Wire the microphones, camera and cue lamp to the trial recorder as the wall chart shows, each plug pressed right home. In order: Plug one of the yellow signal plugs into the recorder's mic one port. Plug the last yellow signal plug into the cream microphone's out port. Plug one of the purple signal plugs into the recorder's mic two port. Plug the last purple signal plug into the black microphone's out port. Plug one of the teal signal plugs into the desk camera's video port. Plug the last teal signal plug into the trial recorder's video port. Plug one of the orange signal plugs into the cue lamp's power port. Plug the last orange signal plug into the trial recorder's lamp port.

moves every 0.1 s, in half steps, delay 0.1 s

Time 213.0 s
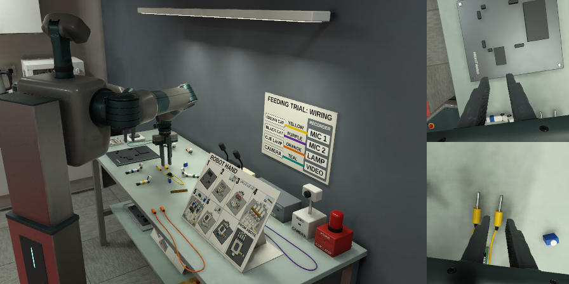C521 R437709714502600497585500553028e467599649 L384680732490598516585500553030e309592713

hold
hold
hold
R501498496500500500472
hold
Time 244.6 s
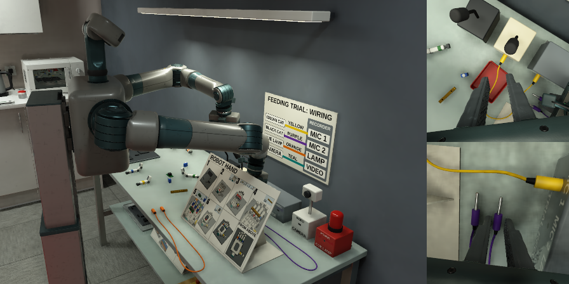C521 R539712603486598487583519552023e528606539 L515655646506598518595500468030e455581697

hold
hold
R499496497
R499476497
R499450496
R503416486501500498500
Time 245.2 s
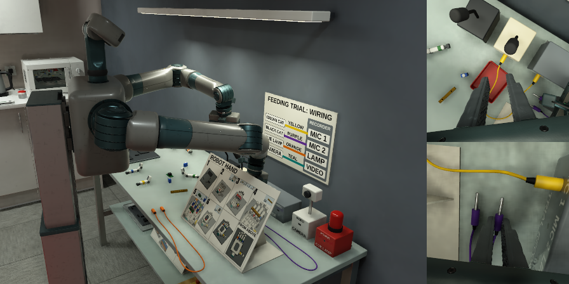C521 R539711603486598487583519552013e529604538 L515656646506598518595500468030e455581697

R508392471e522422461 L498494495500498500500
R516384446501500496500e527414433 L501478484499492502500
R526388424504500495500e529416411 L507458468499484504500
R532398407505500493500e525424392 L514446448500474506500
R536404396505500493500e519426384 L520448431499464508503
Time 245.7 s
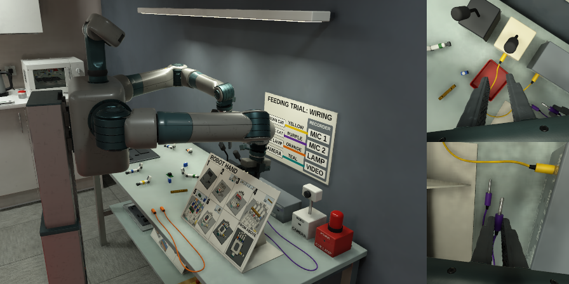C521 R542690595489599489584515553013e534587523 L516652644504598518596501473030e458579694

R537406394505500493500e512430386 L523484415501456509500
R537406394505500493500e506436386 L525528409499452510500
R537406394505500493500e499436387 L525570409499452510500
R539406395505500493500 L524596411499452510496
R536406396505500491500 L524608413499454510500
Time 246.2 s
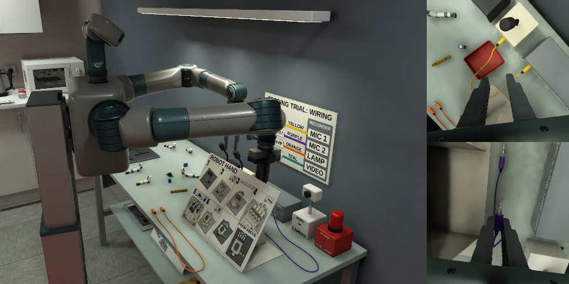C521 R550672574495600493584508553013e536573499 L521654627491598517600508504032e473583678

R536408396505500491500 L522614412499454508500
R534412402505500493500 L522616412499454508500
R531418409503500492500e475460409 L524616413499454508500
R526430424502500494500 L522612417499456508500
R518446443 L522604423498460506503e530572413
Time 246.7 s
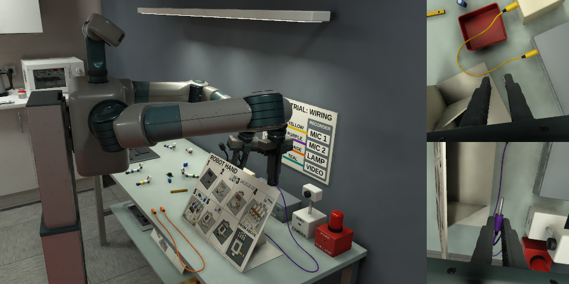C521 R558654554500600497584501554013e531564477 L526678609479597511592516536026e483600660

R510466465501500498500 L518586436499468504500
L512566453499476502500
L506540470499484502495
hold
hold
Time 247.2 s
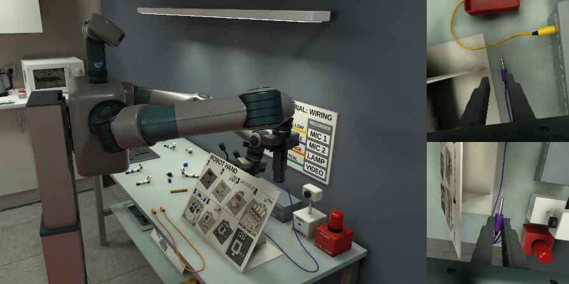C521 R560649548502600497584500554013e529562472 L530693598473596507583519553024e486608649

L498500499499500497500
hold
hold
hold
hold
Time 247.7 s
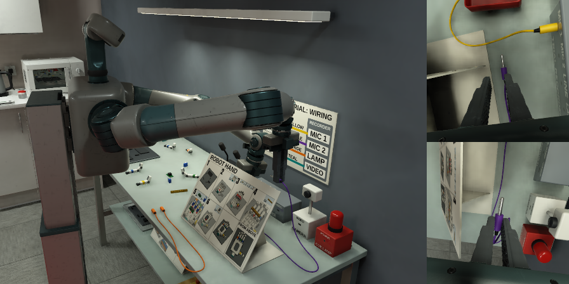C521 R560649548502600497584500554013e529562472 L530693598474596506583519553024e486608650

hold
hold
R494498504 L497496503
R494498506 L496496505
hold
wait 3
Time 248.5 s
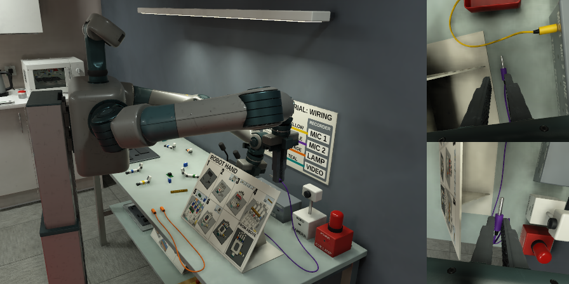C521 R560649549502600497584500554013e530562473 L530693598474596506583519553024e486608650

L496514501
L496534501
L496558501
L496570501
L496572501
L496564501500500500500
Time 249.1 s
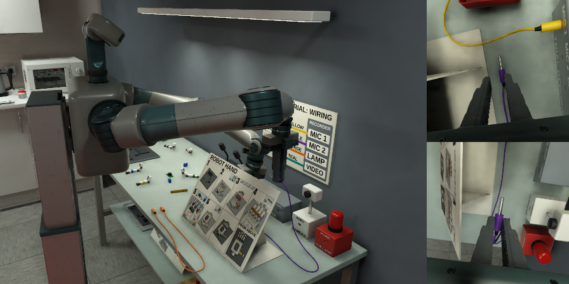C521 R560649549502600497584500554013e530562473 L530702598474596506583519553024e485615648

R497496501 L497552501
L497540501e500520481
L497526501
hold
hold
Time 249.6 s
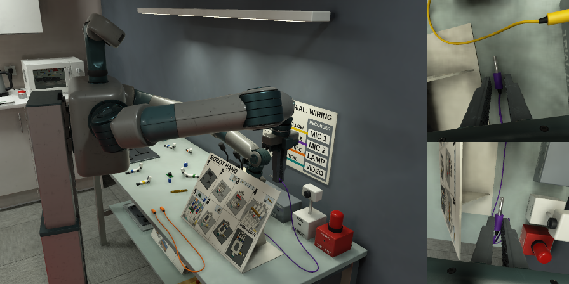C521 R560649549502600497584500554013e530562473 L530712598473596506583519553024e485619645

hold
hold
L497500501500500500476
hold
hold
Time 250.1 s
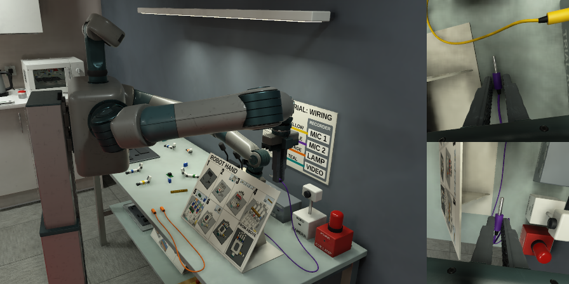C521 R560649549502600497584500554013e530562473 L530712598474596506583519553013e485619645

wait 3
R497490501 L496474501
R498480499 L498444499
R504468495501502498500 L503406499501504498500
R512458489501506498500 L510378497501508498500
R527456476500514500500 L522362493501514496500e516420501
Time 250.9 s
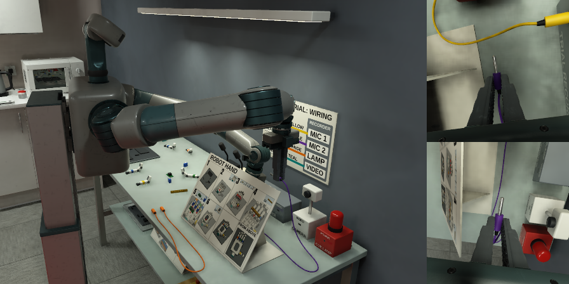C521 R561646549502600497585500553013e529560472 L530703598475596506583519552013e485612648

R542456464502522501500 L533356490500522494500e524412487
R556456454502528501500 L541356487501526492500e522406480
R562456450503530499500 L546356484503530491500
R562456450503530499500 L548356483503530491500
R561458451503530499500e494492492 L548356485503530491500
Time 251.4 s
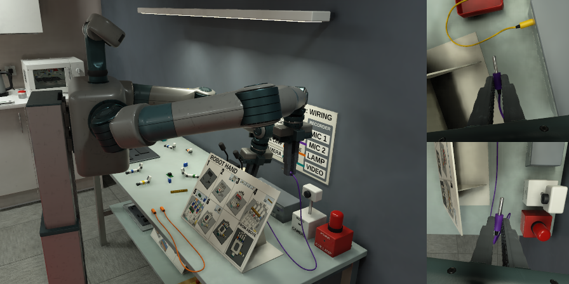C521 R571637541501600499592499539013e527559468 L538674596481598511591514538013e489594645

R562458450502530501500e496490499 L548356485501530490500
R562456450502530501500 L548354485502530488500
R561456451503532499500 L544354490502532488500
R561458453503534499500 L539354497502534488500
R557462463504540499500 L524364517501540490500e490418499
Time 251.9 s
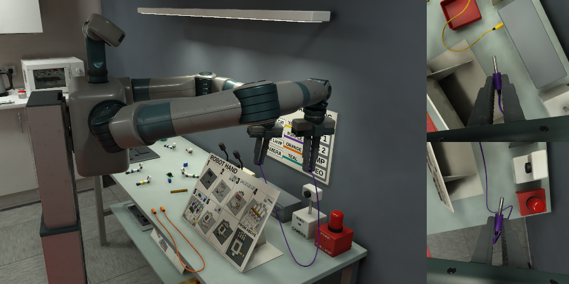C521 R584629531500600501598499518013e526557466 L548645593491598515598506518013e491576640

R549466475504546499500 L505378540501546492500
R536474493505550498500 L480404571500550494500
R521482512503550497500 L455432594499550496500
R508492526503550497500e505494523 L435462613499548497500
R496498537503548497500e504494520 L424484622498548499500
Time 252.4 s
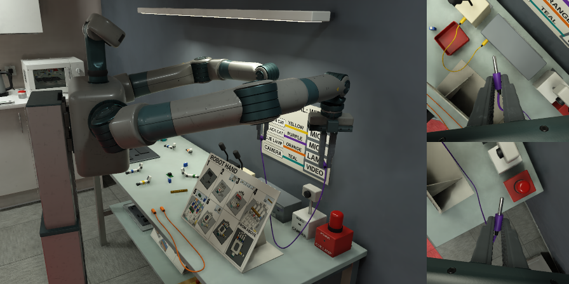C521 R593624527502600504599499486013e527556469 L547625604502599517599500485013e483565655

R491502539506546496500e506494519 L417496624497546501500
R488504540506546496500e505496517 L414502625499546504500
R488504540507546498500e504496518 L413504624499546504500
R487506542507546498500 L413506624499546504500
R487506542505546498500 L414506627499546504500e396518616
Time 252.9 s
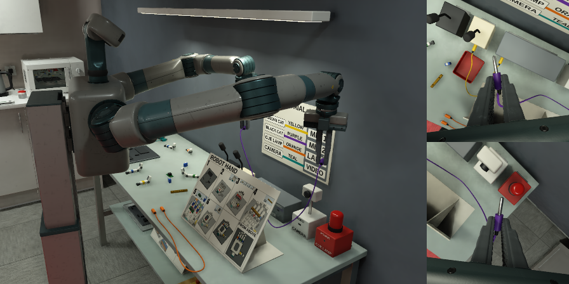C521 R591625536505600506587498451013e527554471 L529624631508599514587500451013e466567683

R489504545505546498500 L414506627499546502500e391516608
R487504542505546498500 L414506627499546502500
R487504542505544498500 L413506624499544502500
R489506538505542498500 L416506619499542502500
R489504537505540498500 L422504610499540502500
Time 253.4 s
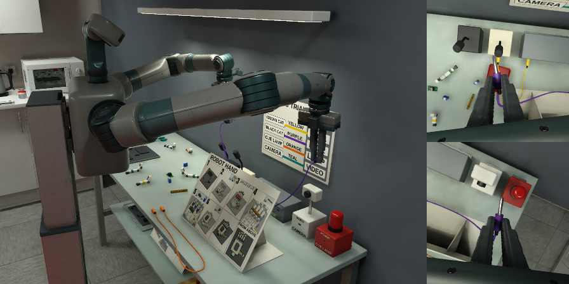C521 R590627544509599507570499428013e527552475 L514625653511599510570500428013e441571705

R490504530503534497500 L434502592499534502500
R492502523503526499500 L449500569499526502500
L469500542
hold
hold
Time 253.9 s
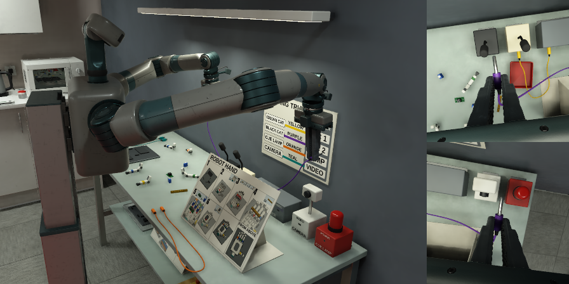C521 R588627549511599507555499416013e528552477 L503626669512599507554499416013e426574713

hold
hold
hold
hold
hold
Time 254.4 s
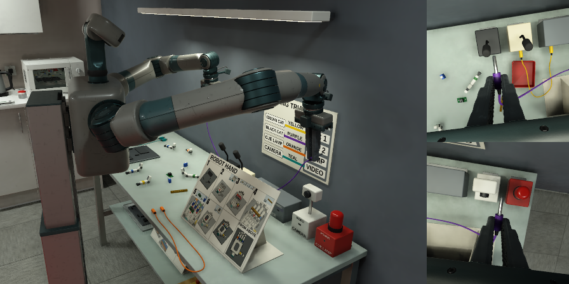C521 R588628549511599507554500416013e528552477 L503626670512599507554500416013e426574713

R497498497 L497498497
hold
hold
R499498497
hold
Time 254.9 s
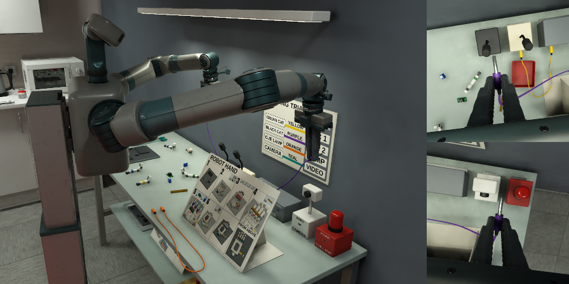C521 R588628549511599507554500416013e528552477 L503626669512599507554500416013e426574713

hold
L499498497
hold
hold
hold
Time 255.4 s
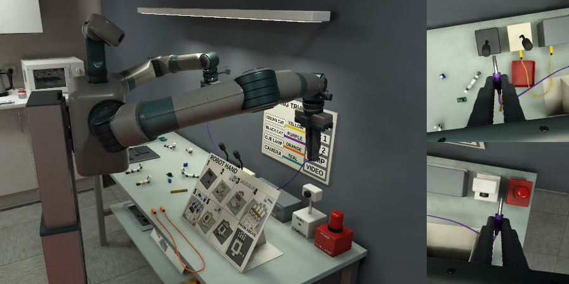C521 R589628549511599507554500416013e528552477 L503626669512599507554500416013e426574713

hold
hold
hold
hold
hold
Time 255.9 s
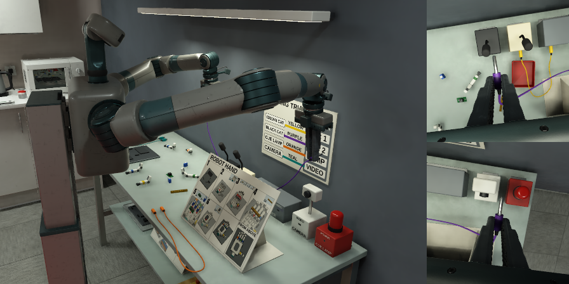C521 R588628549511599507554500416013e528552477 L503626669512599507554500416013e426574713

hold
hold
R496506499502500505500 L487516506494500494500
R496514499507500511500 L476538513487500489500
R496524499511500518500 L462568525477500479500e393554539
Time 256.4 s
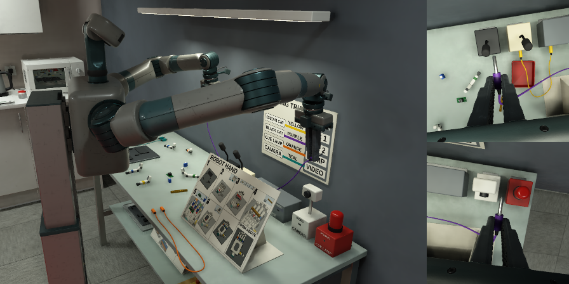C521 R588628549510599508554501416013e528553477 L502628670513599506554498416013e423576714

R497528501513500524500 L451590532471500475500e360568543
R496526501513500524500 L445608536467500472500e341570536
R496522501511500518500 L444618533469500472500e343566524
R496514499507500511500 L450624529476500479500e373554513
L457628521484500484500
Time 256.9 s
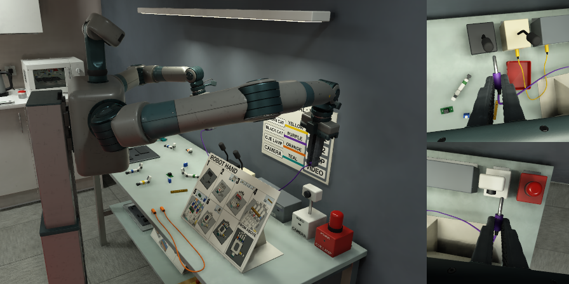C521 R588634549496599515553515417013e530560478 L493648676529595487551473419013e394589721

L466634512
L479636505
L494634498
L509628493
L522622484
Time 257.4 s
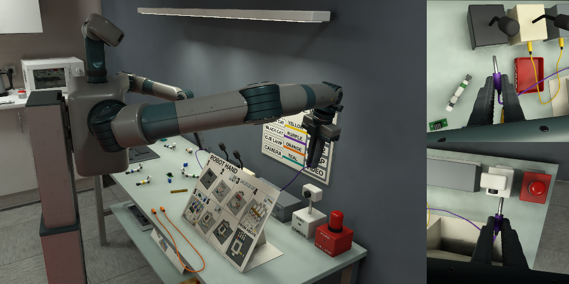C521 R588634549494599516553517417013e531561478 L489675678534592482550466420013e388598720

L532612481e558550491
L534600480e561544489
L533586484
L530566487
L524548491
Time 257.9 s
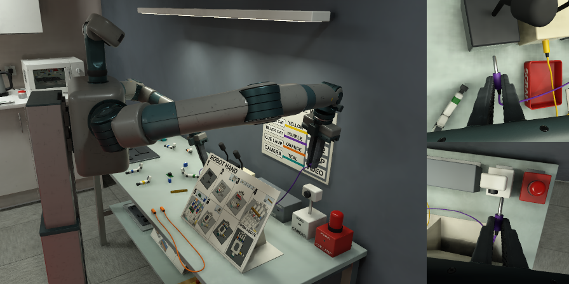C521 R588634549494599516553517417013e531560478 L496698675534592482550466420013e399607718

L514528496
L507512498
hold
hold
hold
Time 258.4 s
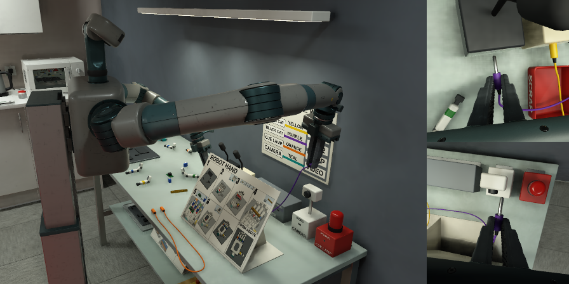C521 R588634549494599516553517417013e531560478 L498702675534592482550466420013e401609718

hold
hold
R501500498
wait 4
L502498501498498499500
L505496504
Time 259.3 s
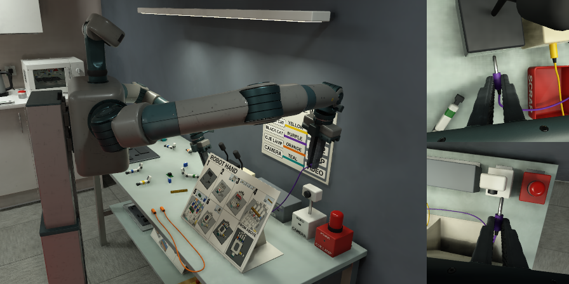C521 R589634549494599516553517417013e531561479 L498702675534592482550466420013e401609718

L509496505
L511498506
L511498506
L509498505
hold
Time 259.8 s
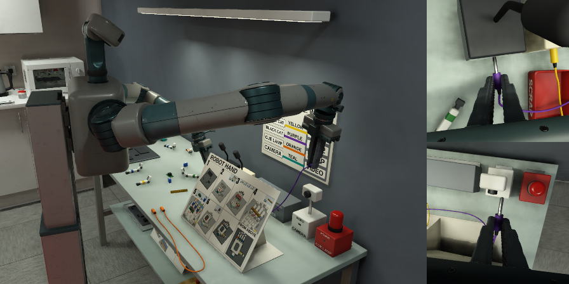C521 R589634549494599516553517417013e531561479 L500701676534592482550465421013e402609718

hold
hold
hold
L506498502
L513498506
L518498510
